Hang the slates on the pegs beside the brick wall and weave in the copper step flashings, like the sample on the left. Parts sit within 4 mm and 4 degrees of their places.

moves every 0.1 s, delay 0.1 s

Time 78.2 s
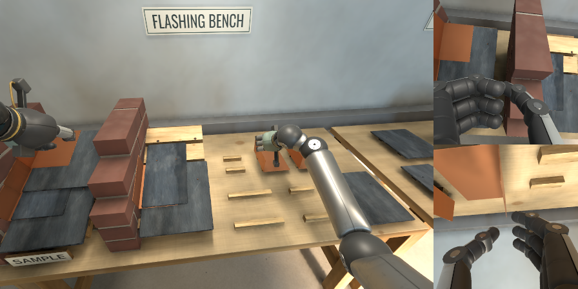C536 R552624427491564576401500488018t500482645i523517647m500517646r477517646e581612302 L408567351491567574599500512000t500500645i523489608m500489608r477489608e366519242 E490535

hold
R500499499
hold
R500498499 L502500500
R500498498
L501499499
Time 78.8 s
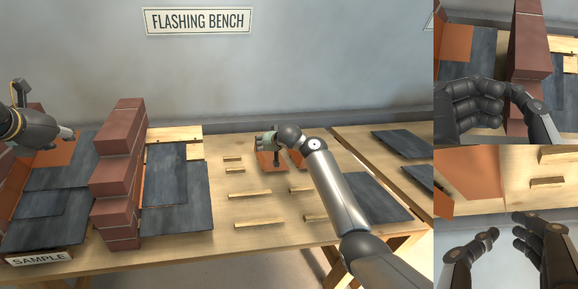C536 R552624427491564576401500488018t500482645i523517647m500517646r477517646e581612302 L408568351491567574599500512000t500500645i523489608m500489608r477489608e367519242 E490535

hold
hold
R499513508
R498527516
R499532519
R499531519
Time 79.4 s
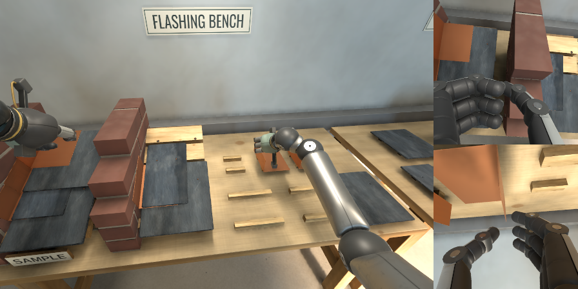C536 R551631431491565576401500488018t500482645i523517647m500517646r477517646e581610304 L408567351491567574599500512000t500500645i523489608m500489608r477489608e367519242 E490535

R498531519
R498529517
R499518510
R500505503
hold
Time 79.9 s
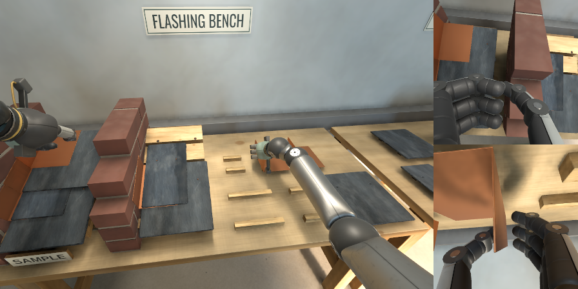C536 R551645440491565576401500488018t500482645i523517647m500517646r477517646e576607308 L408568351491567574599500512000t500500645i523489608m500489608r477489608e367519242 E490535

hold
Rt500501500i500498500m500499500r500499500
Rt500505500i500495500m500495500r500495500
Ri500495500
Rt500505500i500495500m500495500r500495500
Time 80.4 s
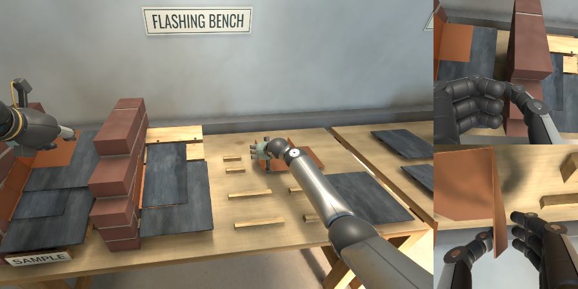C536 R551645440491564576401500488012t500484645i523514647m500514646r477514647e576607308 L408567351491567574599500512000t500500645i523489608m500489608r477489608e367519242 E490535

Rt500505500i500495500m500495500r500495500
Rt500505500i500495500m500495500r500495500
Rt500505500i500495500m500495500r500495500
Rt500505500i500494500m500495500r500495500
Rt500501500i500498500m500498500r500498500
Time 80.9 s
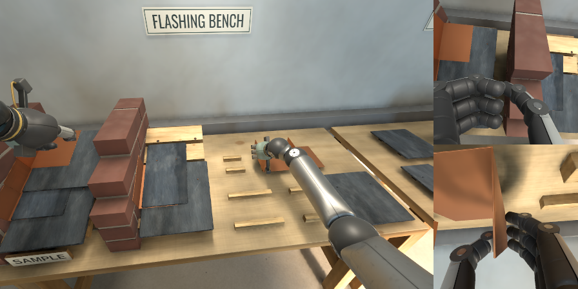C536 R551645440491564576401500488000t500490645i523507647m500508647r477507647e576607308 L408567351491567574599500512000t500500645i523489608m500489608r477489608e366519242 E490535

Rt500505498i500498499m500498499r500498499
Rt500514492i500494496m500494496r500494496
Rt500522487i500489494m500490494r500490494
Rm500490495r500489494
Rt500521488i500489495m500490496r500489495
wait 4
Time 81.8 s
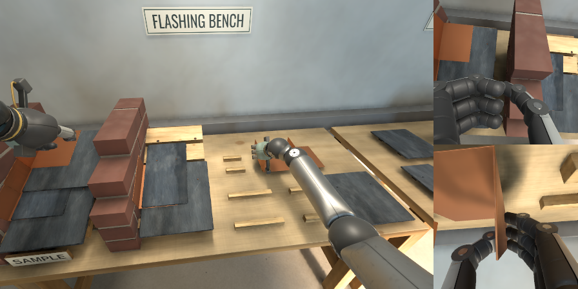C536 R550645440491564576401500488000t500493644i523506646m500506646r477506645e576607308 L408567351491567574599500512000t500500645i523489608m500489608r477489608e367519242 E490535

R500495498
R500476499
R500456499
R499445498i500487493r500491496
R496446495501500500500e496492507
R486451489502500500500
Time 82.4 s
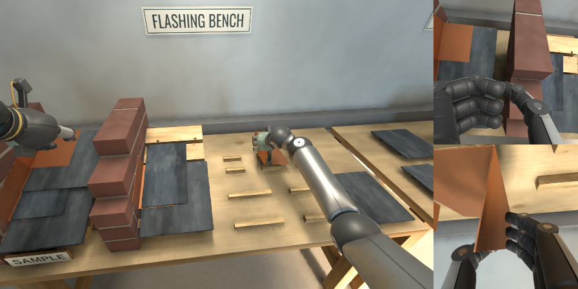C536 R550627439491564576401500488000t500492644i523507646m500506646r477505645e577604310 L408567351491567574599500512000t500500645i523489608m500489608r477489608e366519242 E490535

R475459483503500500500
R467466477504500500500
R464472474505500500500
R462475473505500500500
R462476473505500500500
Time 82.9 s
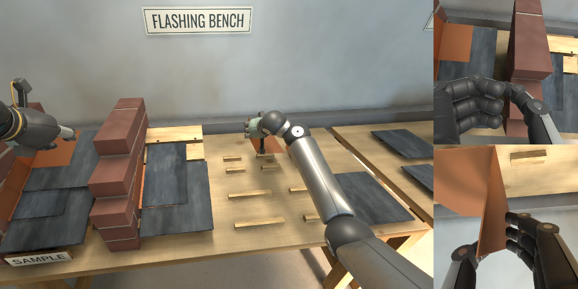C536 R535608429490559580401500488000t500492644i523507646m500506646r477505645e573609307 L408567351491567574599500512000t500500645i523489608m500489608r477489608e367519242 E490535

R461476473505500500500
R461478473505500500500
R459482473504500501500
R457486473504499501500
R456491474505499500500
